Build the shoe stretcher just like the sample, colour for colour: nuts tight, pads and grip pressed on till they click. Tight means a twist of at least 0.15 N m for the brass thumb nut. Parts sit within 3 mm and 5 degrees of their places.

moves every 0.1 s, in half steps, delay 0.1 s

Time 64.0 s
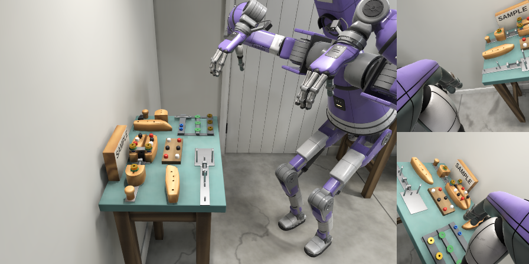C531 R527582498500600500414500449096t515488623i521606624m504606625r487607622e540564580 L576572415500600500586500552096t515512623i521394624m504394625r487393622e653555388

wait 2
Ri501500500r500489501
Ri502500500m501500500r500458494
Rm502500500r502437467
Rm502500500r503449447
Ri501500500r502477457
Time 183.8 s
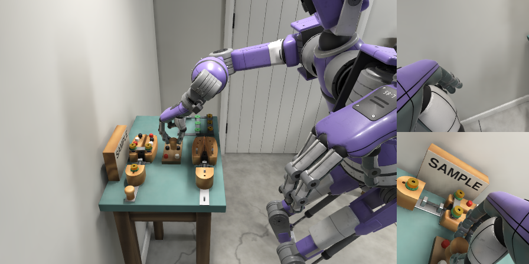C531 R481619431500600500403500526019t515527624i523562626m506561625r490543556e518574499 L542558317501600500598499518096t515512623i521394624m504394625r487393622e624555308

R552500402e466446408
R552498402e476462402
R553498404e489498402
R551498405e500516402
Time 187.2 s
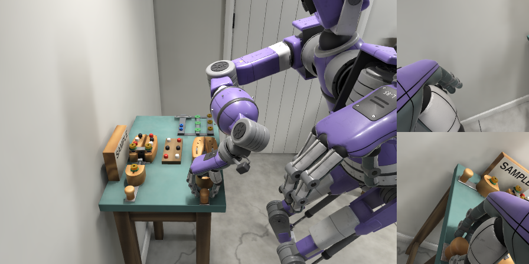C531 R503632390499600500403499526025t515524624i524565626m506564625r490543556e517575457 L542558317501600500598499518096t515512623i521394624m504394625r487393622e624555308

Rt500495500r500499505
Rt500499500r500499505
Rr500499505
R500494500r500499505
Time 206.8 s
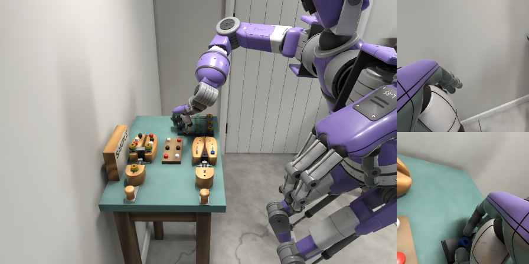C531 R481639483496600505429494571010t517529606i518564608m506543574r490540566e528554522 L542558317501600500598499518096t515512623i521394624m504394625r487393622e624555308

Rt500503500i501495500
Rt500502500i501495500
Rt500502500i501495500
Rt500499500i500499500
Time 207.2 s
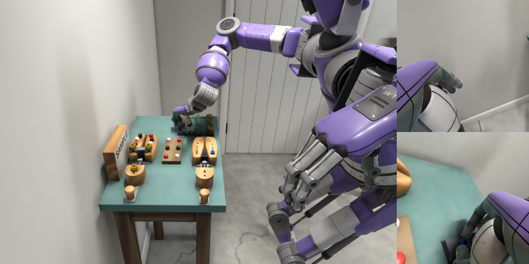C531 R481639483496600505429494571003t517533606i519559608m506543574r490540566e528554522 L542558317501600500598499518096t515512623i521394624m504394625r487393622e624555308

Rt500501499i500498498m500500499
Rt501503498i501496497m500500497r500500497
hold
R499498498t501504498i501495498m500500497r500500497
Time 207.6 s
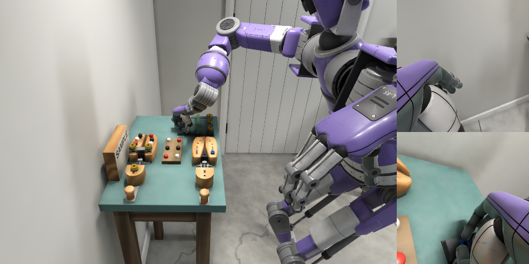C531 R481639483496600505429494571002t518533606i519558607m506543572r490540564e528554522 L542558317501600500598499518096t515512623i521394624m504394625r487393622e624555308

R501490493m500500497r500500497
R505480485m500500497
R514476461m500500497r500500497
R521478437
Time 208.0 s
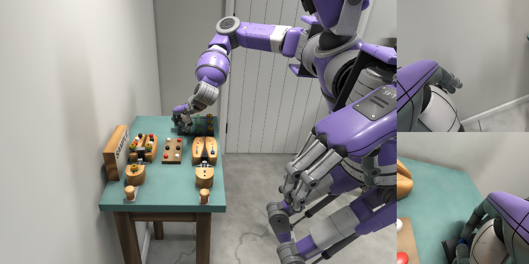C531 R482636481495600505429494571002t518534606i519558608m506544568r490540561e527552520 L542558317501600500598499518096t515512623i521394624m504394625r487393622e624555308

R526478417t500504498m500500497r500501497
R529476410
R530474407m500500497r500501498
R531476409
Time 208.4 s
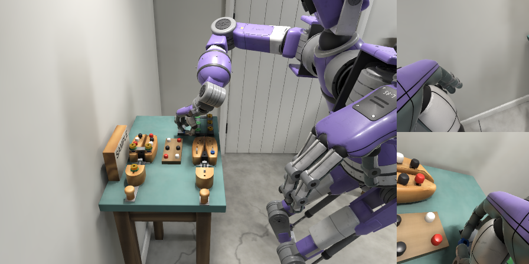C531 R488631463495600505429493571002t518534606i519558608m506544565r490541558e519553508 L542558317501600500598499518096t515512623i521394624m504394625r487393622e624555308

R532476406m500501498r500501499
R531476409e474484411
R529476414e479470413
R524480427498502501500e487478427
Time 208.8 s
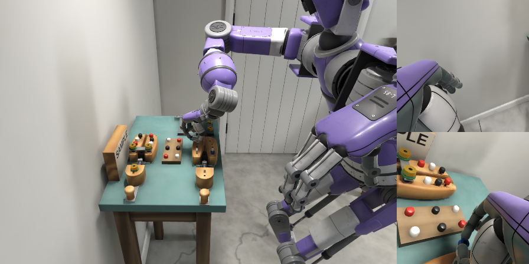C531 R494626444495600505429493571002t518534606i519558608m506544563r490542556e514550490 L542558317501600500598499518096t515512623i521394624m504394625r487393622e624555308

R517494447
R511506469
R504508488
hold
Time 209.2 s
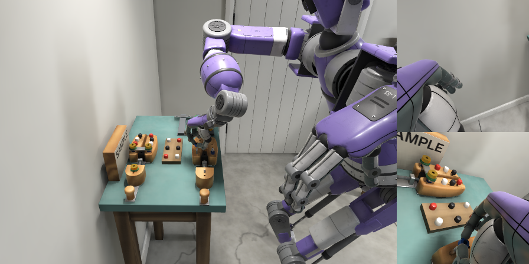C531 R497625434495600504430494571002t518534606i519558608m506545563r490542556e513550482 L542558317501600500598499518096t515512623i521394624m504394625r487393622e624555308

hold
hold
R501502502500498500500
R499506503
R497508503
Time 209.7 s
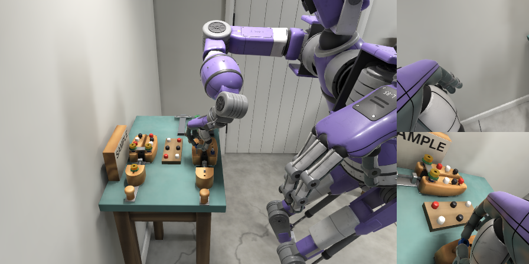C531 R497625434495600504430494571002t518534606i519558608m506545563r490542556e513550482 L542558317501600500598499518096t515512623i521394624m504394625r487393622e624555308

R498510501
R500510500
R500512500
R500512500t500503498i500496498r500501499
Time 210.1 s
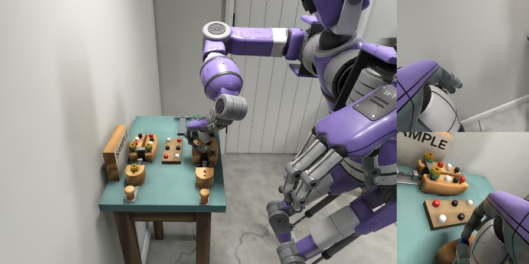C531 R497627434495600504429494571002t518534606i519558608m506545563r490542556e513552482 L542558317501600500598499518096t515512623i521394624m504394625r487393622e624555308

R500512500t500501499i500497499m500500501r500500501
R500512500m500500503r500499502
R500510500r500499503
R500510500m500499503r500499503
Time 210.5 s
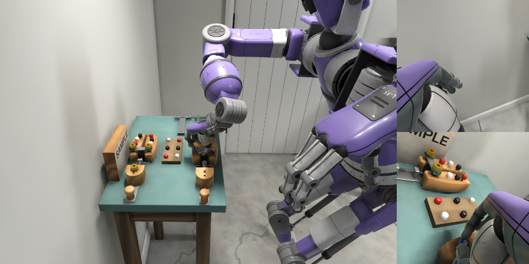C531 R497630434495600504430494571002t518534606i518558608m506544565r490542558e512553482 L542558317501600500598499518096t515512623i521394624m504394625r487393622e624555308

R500512500
R500508500
R500504500
hold
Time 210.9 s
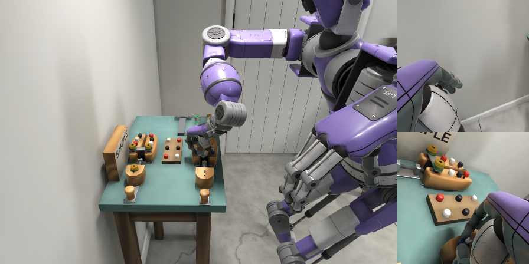C531 R497632434495600504430494571002t518534606i518558608m506543567r490541560e512554481 L542558317501600500598499518096t515512623i521394624m504394625r487393622e624555308

hold
hold
Ri500498500
Rt500500501i500499500
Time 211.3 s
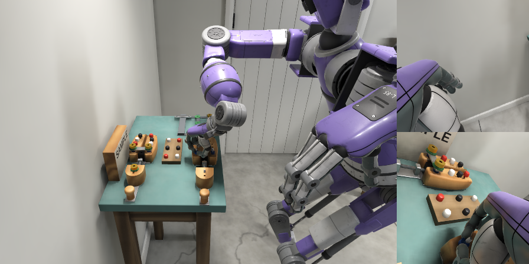C531 R497632434495600504429494571002t518534606i518558608m506543567r490541560e512554481 L542558317501600500598499518096t515512623i521394624m504394625r487393622e624555308

Rt500499500i500501500
Rt500498500i500502500
Rt500497500i500503500
Rt500497500i500503500
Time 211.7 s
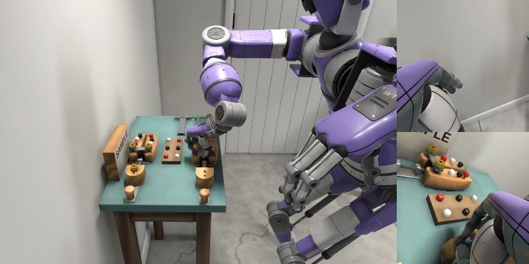C531 R497632434495600504429494571005t518532606i518560608m506543567r490541560e512554481 L542558317501600500598499518096t515512623i521394624m504394625r487393622e624555308

Rt500496501i499504500
Rt500496500i500502500
hold
hold
R502492499
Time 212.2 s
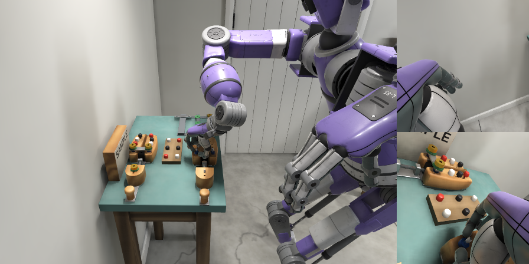C531 R497632434495600504430494571011t518528606i518563608m506543567r490541560e512554482 L542558317501600500598499518096t515512623i521394624m504394625r487393622e624555308

R504476500
R522466500t500501500i500501499m500500502r500499502
R552470500t500502500m500500505r500499504
R563484500t500502500m500500505r500499504
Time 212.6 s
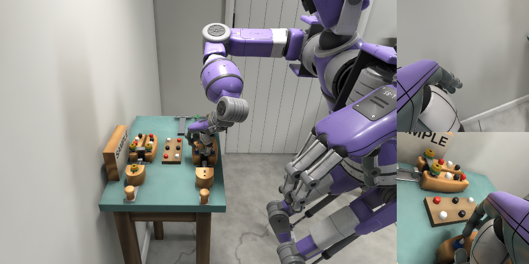C531 R501627434495600504430494571011t518528606i518563608m506543568r490541561e513551482 L542558317501600500598499518096t515512623i521394624m504394625r487393622e624555308

R549498499i499500500m500500504r500500504e498496486
R528506499m500500503e499494483
R511504500e500496494
Re500496496
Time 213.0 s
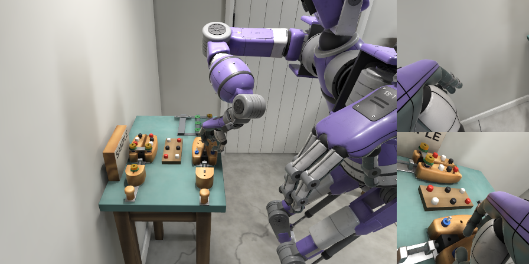C531 R510626434495600504429494571009t518529606i518564608m506543573r490540566e512551479 L542558317501600500598499518096t515512623i521394624m504394625r487393622e624555308

hold
hold
hold
Rt500500502i500501502m500500501
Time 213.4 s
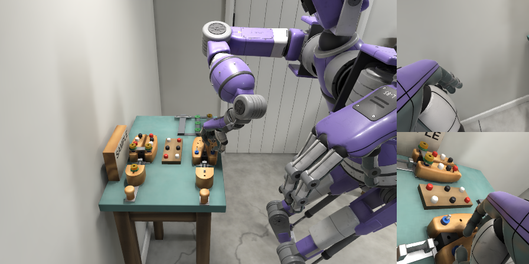C531 R510626434495600504430494571009t518529606i518564608m506543574r490540566e512550479 L542558317501600500598499518096t515512623i521394624m504394625r487393622e624555308

Rt500494509i499509511m499501511
Rt500481517i501524517m498515535
Rt499467516i504535514m497544548
Rt498468508i504528505m499558537
Rt498477500i505513499m502548515
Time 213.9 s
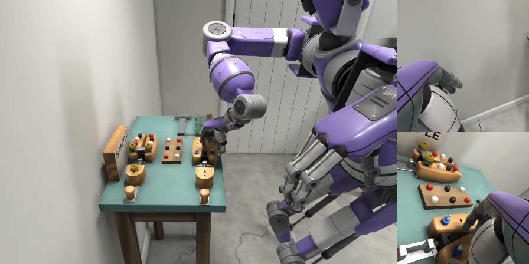C531 R510626434495600504430494571064t517504625i519596626m504569619r490540566e512550479 L542558317501600500598499518096t515512623i521394624m504394625r487393622e624555308

Rt498489498i504505499m503525502
Ri503506498
hold
Rt500501500i500501499m500500499
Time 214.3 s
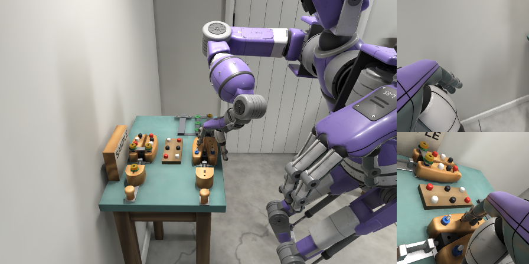C531 R510626434495600504430494571096t515488623i523602625m506606626r490540566e512550479 L542558317501600500598499518096t515512623i521394624m504394625r487393622e624555308

R500488500t500506501i500495500m500494499
R499472503t500511502i500491500m500489500e502474506
R493470525499506498500t500515501m500487500e506454519
R484480555499516498500t500513500m500487500e508448540
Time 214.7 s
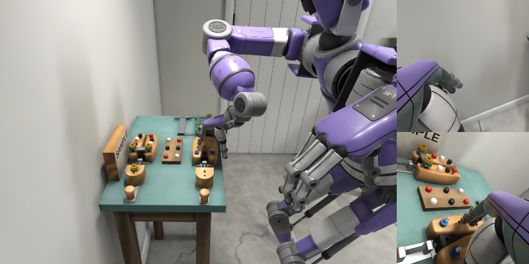C531 R509623435495600504430494571085t515496625i523593627m506598625r490540566e513545481 L542558317501600500598499518096t515512623i521394624m504394625r487393622e624555308

R478494581499524498500t500510500i500494499m500488500e514454559
R472504599497530499500t500510499i500490499m500488500e519470577
R470512604497530499500t500512500i500490500m500488500
R471512606497532499500t500511500i500489500m500488500
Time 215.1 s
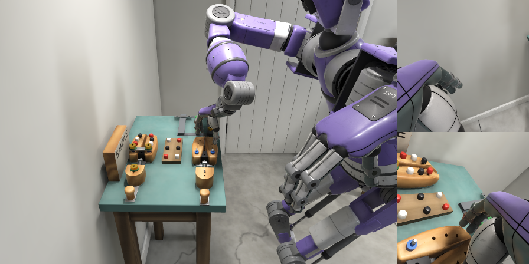C531 R504622453497600503444496583058t515510624i523585625m506582625r490540566e517539497 L542558317501600500598499518096t515512623i521394624m504394625r487393622e623556308

R470510604498532501500t500510500i500488500m500488500e531514589
R469514606500532500500t500509500i500488500m500495500
R470514604499530498500t500508500i500495500m500495500
R472514603497530499500t500502500i500495500m500497500
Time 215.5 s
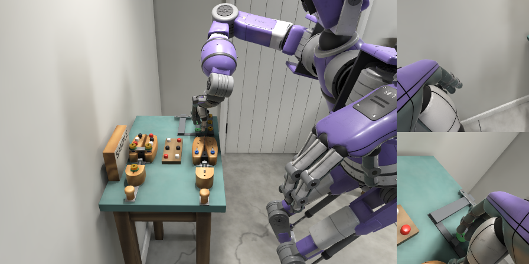C531 R498625475498600502465498593033t515523624i523571626m506570625r490540566e524542515 L542558317501600500598499518096t515512623i521394624m504394625r487393622e624555308

R470512604497530499500i500499500m500499500
R471514606499530498500t500503499i500496499m500498499r500500499
R472514599500530500500t500502500i500498500m500499500r500499500
R473512591500528500500t500503500i500498500m500498500r500500499e531524539 Le500500500
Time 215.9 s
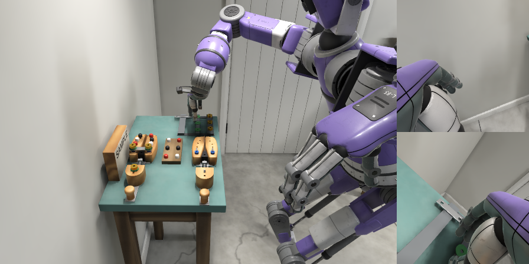C531 R492628497500600500486500599027t515526624i523568625m506568625r490540565e533544527 L542558317501600500598499518096t515512623i521394624m504394625r487393622e624555308

R481514569500520500500t500506498i500497499m500496499r500500497
R488518544500512500500t499500500i501500500m500501500r500500501
R493514520500506500500t500499500i500501500m500501500
Rt500497501m500502501
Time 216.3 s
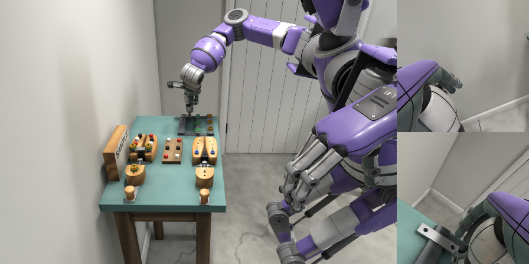C531 R488631510500600499500501600022t515529623i524566625m506566625r490540565e535548531 L542558317501600500598499518096t515512623i521394624m504394625r487393622e624555308

hold
R500500500
hold
R500504500
R501508497
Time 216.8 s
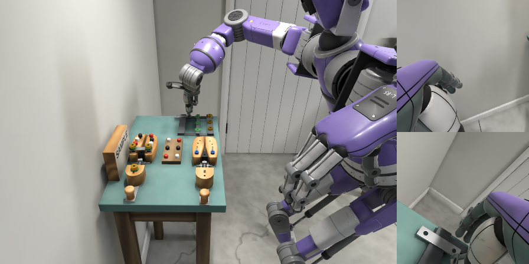C531 R488632511500600499500501600025t515527624i523567625m506567625r490540566e535548530 L542558317501600500598499518096t515512623i521394624m504394625r487393622e624555308

R501510497
R500510500
R500510500
R500510500
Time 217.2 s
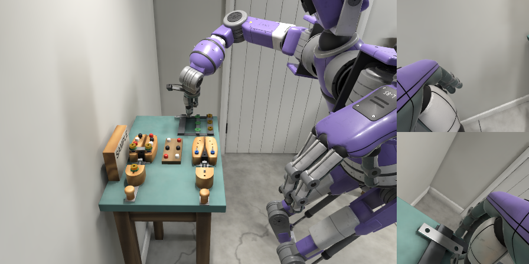C531 R488634510500600500500500600025t515527624i523567625m506567625r490540566e535549530 L542558317501600500598499518096t515512623i521394624m504394625r487393622e624555308

R500510500
R500510500
hold
R500502500
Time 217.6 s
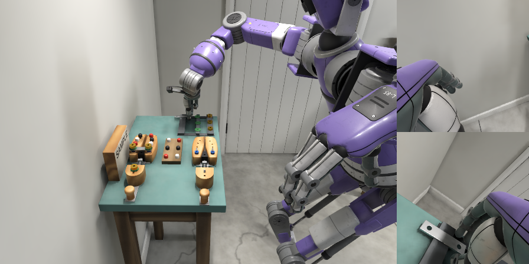C531 R488636510500600500500500600025t515527624i523567625m506567625r490540566e534550530 L542558317501600500598499518096t515512623i521394624m504394625r487393622e624555308

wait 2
Rt500503500i500497500m500496500
Rt500504500i500496500m500495500
Rt500504500m500495500
Rt500504500i500496500m500495500
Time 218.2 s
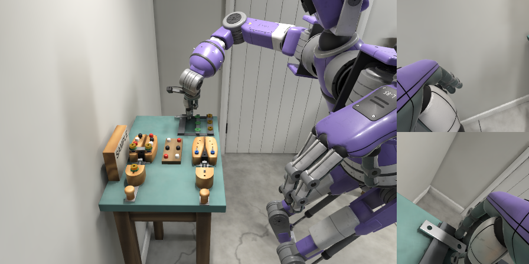C531 R488636510500600499500501600018t515531624i523564625m506563625r490540566e534550530 L542558317501600500598499518096t515512623i521394624m504394625r487393622e624555308

Ri500496500m500495500
Rt500503500i500496500m500494499
Rt500498500i500496500m500500499
Rt500502499i501500500m500498499
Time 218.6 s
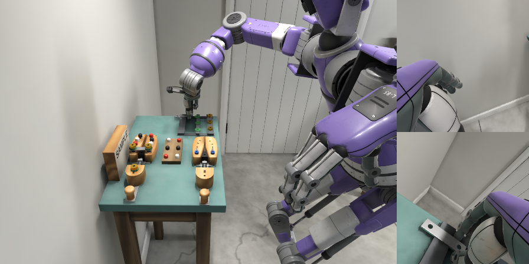C531 R488636510500600500500500600014t515531625i523560625m506559626r490540566e535550530 L542558317501600500598499518096t515512623i521394624m504394625r487393622e624555308

Rt500510497i500498499m500496498r500500498
Rt501516495i499495498m499492497r500500497
R501498497t501513497i499496499m499493498
R502488490t501511497i499495498m499493497r500500497
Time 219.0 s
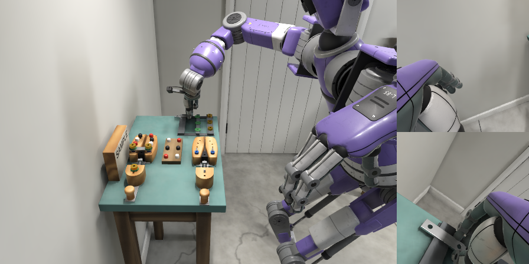C531 R488636510500600499500501600012t515533624i523560625m506559625r490540564e535550530 L542558317501600500598499518096t515512623i521394624m504394625r487393622e624555308

R506480474501500502500r500500497
R514478446
R524480423r500500497
R529480408
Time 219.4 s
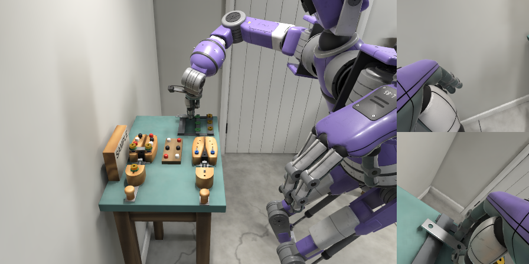C531 R491631500499600500500500600011t516533624i523560625m506558625r490540561e531549526 L542558317501600500598499518096t515512623i521394624m504394625r487393622e624555308

R530480401500502500500t500512496r500501497
R530478396t500514496i499494498m500493497e457494440
R531478398500500500500t501516495i499493498m500492497r500501498e459488433
R530478396499500503500r500501498
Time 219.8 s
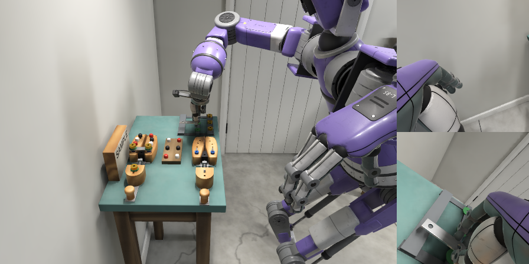C531 R498627478498600500501500600011t516533624i523560625m506558625r490541558e523547514 L542558317501600500598499518096t515512623i521394624m504394625r487393622e624555308

R530478396m500491496e462484414
R530480396r500501499e465478406
R530478396e471466399
R530478396500500500500e480466402
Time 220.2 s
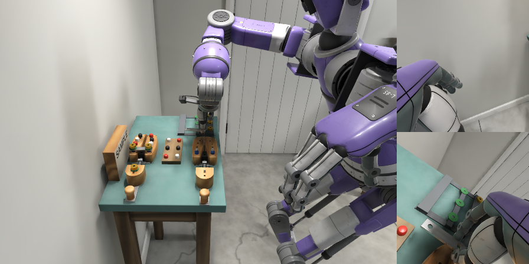C531 R504622456497600500501500600011t516533624i523560625m507558625r490542556e516543495 L542558317501600500598499518096t515512623i521394624m504394625r487393622e624555308

R530480401e486482404
R528482406498500501500
R523490421
R515510453
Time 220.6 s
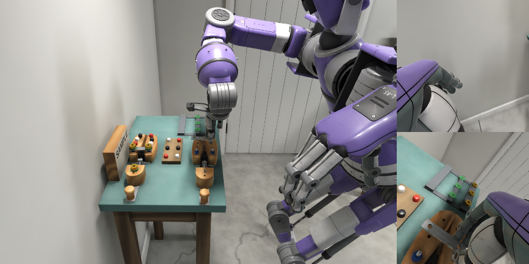C531 R510619436496600500501500600011t516533624i523560625m507558625r490542556e513541476 L542558317501600500598499518096t515512623i521394624m504394625r487393622e624555308

R507524480
R500518496
hold
R500500500
